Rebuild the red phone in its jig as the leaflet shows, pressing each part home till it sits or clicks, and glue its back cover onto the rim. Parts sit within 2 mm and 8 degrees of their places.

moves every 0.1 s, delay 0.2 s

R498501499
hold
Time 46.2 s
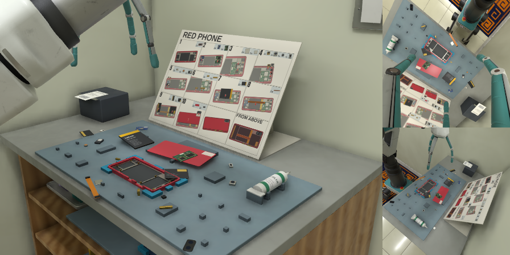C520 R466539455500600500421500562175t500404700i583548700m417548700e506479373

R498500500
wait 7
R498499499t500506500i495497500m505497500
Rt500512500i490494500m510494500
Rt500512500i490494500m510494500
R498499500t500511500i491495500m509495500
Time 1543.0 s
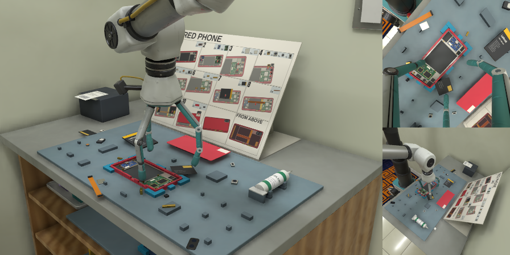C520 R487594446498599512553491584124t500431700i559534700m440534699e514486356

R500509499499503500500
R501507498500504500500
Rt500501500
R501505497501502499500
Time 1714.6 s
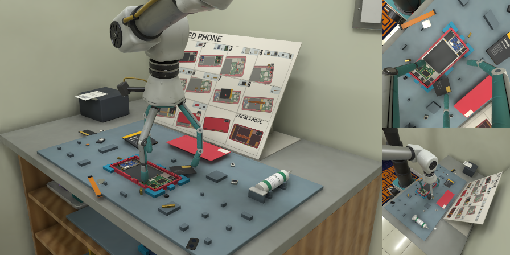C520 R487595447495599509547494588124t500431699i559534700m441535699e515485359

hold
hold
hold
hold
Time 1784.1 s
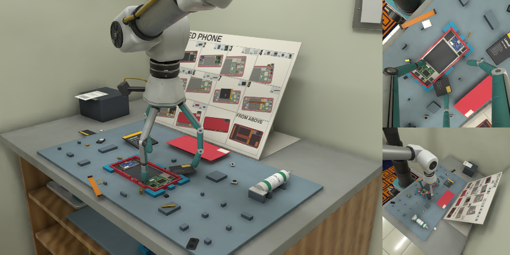C520 R487595447495599509547494588124t500432700i559534700m441535699e515485359

R500497497503505497500t500498500
hold
hold
Rt500501500
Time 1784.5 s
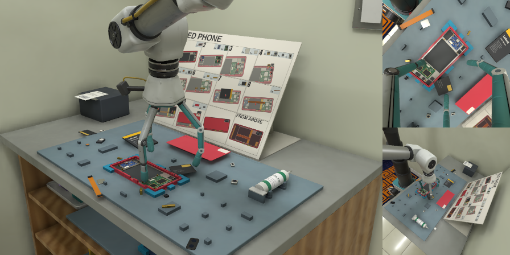C520 R488594446497599511551492586125t500430700i559534700m441535699e515485358

R498505500
R498509500500500501500
R497510500500498501500
R496510501500496500500t500501500
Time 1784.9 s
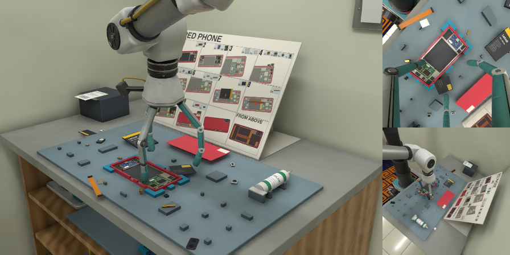C520 R488594446498599512551491585124t500431700i559534700m441535699e515485357

Rt500501500
R497509500501497499500
hold
hold
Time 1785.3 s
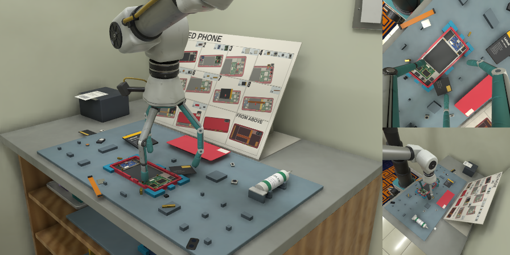C520 R487595446495599510548494587124t500431699i559534700m441535699e515485359

R498507499
hold
Rt500501501
hold
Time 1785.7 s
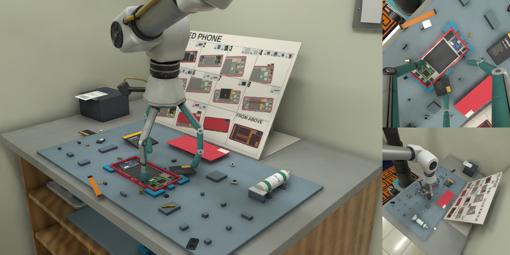C520 R487595446495599509547495588124t500432699i559534700m441535699e515485359

hold
Rt500501502
hold
hold
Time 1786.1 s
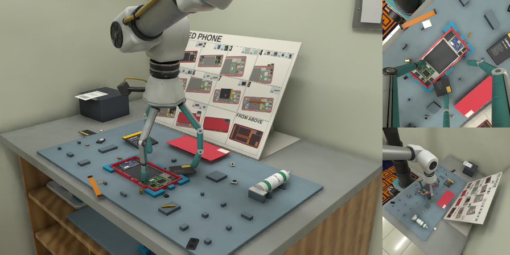C520 R487595446495599509547495588124t500432699i559534700m441535699e515485359

hold
hold
hold
hold
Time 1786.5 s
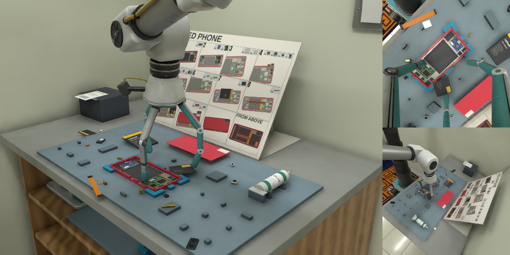C520 R487595446495599509547495588124t500432700i559534700m441535699e515485359

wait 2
R498507499503501498500
R499502498503503497500
R500498497504505497500t500501500
R500497497504505497500
Rt500500499
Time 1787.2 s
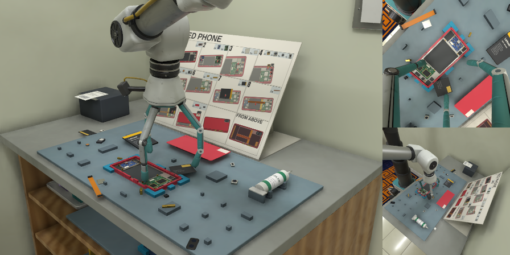C520 R487595446495599509548495587123t500432700i559534700m441535699e515485359

hold
hold
R499504501500500500500
R498508500
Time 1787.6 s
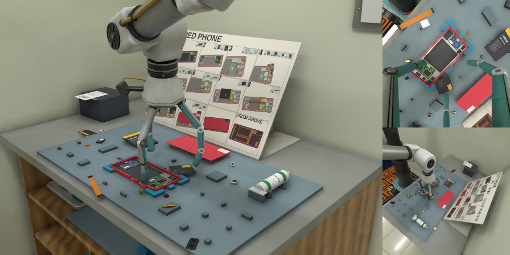C520 R488594446498599512552491585123t500432699i559534700m441535699e515485356

R497510501499498501500
R496509501500496500500
R496509501500496500500t500499501
R497508500501497499500
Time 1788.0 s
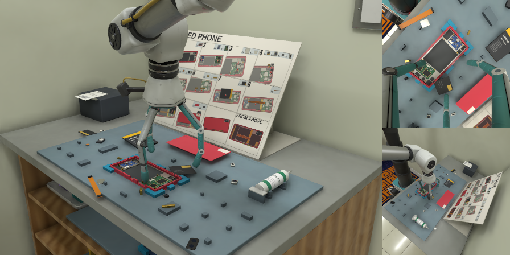C520 R487595446496599511551493586123t500432699i559534700m441535699e515486357

hold
hold
hold
Rt500500502
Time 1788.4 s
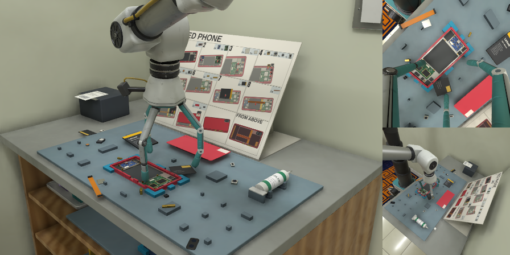C520 R487595447495599509547494588124t500432699i559534700m441535699e515485359

hold
hold
Rt500499501
hold
